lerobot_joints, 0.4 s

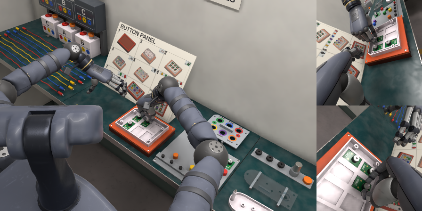R joints 86 -2 -83 54 94 -65 -31, 600 130 899, 5 -13 -99, 14 98 -12, 6, tips 15 31 124, 15 61 125, 7 44 69, -10 41 61, -22 40 55. L joints 79 57 -73 67 125 -75 -69, 595 330 932, 5 -17 -98, -28 94 -17, 96, tips 16 33 110, 21 -126 110, 4 -127 112, -12 -128 108, -30 -122 87. Torso joints 615. Camera -136 -293 1724, 67 34 -66, 51 -86 6
{"right_j1.pos": 85.6, "right_j2.pos": -1.9, "right_j3.pos": -83.2, "right_j4.pos": 53.8, "right_j5.pos": 94.0, "right_j6.pos": -64.7, "right_j7.pos": -30.7, "right_grip.pos": 7, "right_thumb_x.pos": 15.0, "right_thumb_y.pos": 31.3, "right_thumb_z.pos": 123.9, "right_index_x.pos": 15.4, "right_index_y.pos": 61.1, "right_index_z.pos": 125.3, "right_middle_x.pos": 6.8, "right_middle_y.pos": 44.1, "right_middle_z.pos": 68.6, "right_ring_x.pos": -9.9, "right_ring_y.pos": 41.3, "right_ring_z.pos": 60.9, "right_little_x.pos": -21.7, "right_little_y.pos": 40.2, "right_little_z.pos": 55.4, "left_j1.pos": 78.8, "left_j2.pos": 57.2, "left_j3.pos": -72.9, "left_j4.pos": 67.1, "left_j5.pos": 124.7, "left_j6.pos": -75.4, "left_j7.pos": -68.8, "left_grip.pos": 100, "left_thumb_x.pos": 15.6, "left_thumb_y.pos": 33.0, "left_thumb_z.pos": 109.6, "left_index_x.pos": 20.7, "left_index_y.pos": -126.4, "left_index_z.pos": 110.4, "left_middle_x.pos": 4.1, "left_middle_y.pos": -126.7, "left_middle_z.pos": 111.6, "left_ring_x.pos": -12.4, "left_ring_y.pos": -127.5, "left_ring_z.pos": 107.8, "left_little_x.pos": -29.9, "left_little_y.pos": -122.1, "left_little_z.pos": 87.0, "t1.pos": 615.4}

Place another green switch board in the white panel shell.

{"right_j1.pos": 83.5, "right_j2.pos": -0.3, "right_j3.pos": -81.3, "right_j4.pos": 54.1, "right_j5.pos": 96.6, "right_j6.pos": -62.9, "right_j7.pos": -33.0, "right_grip.pos": 0, "right_thumb_x.pos": 15.1, "right_thumb_y.pos": 34.9, "right_thumb_z.pos": 123.1, "right_index_x.pos": 15.5, "right_index_y.pos": 58.6, "right_index_z.pos": 124.4, "right_middle_x.pos": 6.7, "right_middle_y.pos": 44.0, "right_middle_z.pos": 68.9, "right_ring_x.pos": -10.0, "right_ring_y.pos": 41.4, "right_ring_z.pos": 60.7, "right_little_x.pos": -21.4, "right_little_y.pos": 40.2, "right_little_z.pos": 55.3, "left_j1.pos": 78.8, "left_j2.pos": 57.2, "left_j3.pos": -72.9, "left_j4.pos": 67.1, "left_j5.pos": 124.7, "left_j6.pos": -75.4, "left_j7.pos": -68.8, "left_grip.pos": 100, "left_thumb_x.pos": 15.5, "left_thumb_y.pos": 33.1, "left_thumb_z.pos": 109.6, "left_index_x.pos": 20.6, "left_index_y.pos": -126.4, "left_index_z.pos": 110.4, "left_middle_x.pos": 4.1, "left_middle_y.pos": -126.7, "left_middle_z.pos": 111.5, "left_ring_x.pos": -12.4, "left_ring_y.pos": -127.6, "left_ring_z.pos": 107.8, "left_little_x.pos": -29.8, "left_little_y.pos": -122.4, "left_little_z.pos": 87.1, "t1.pos": 615.5}
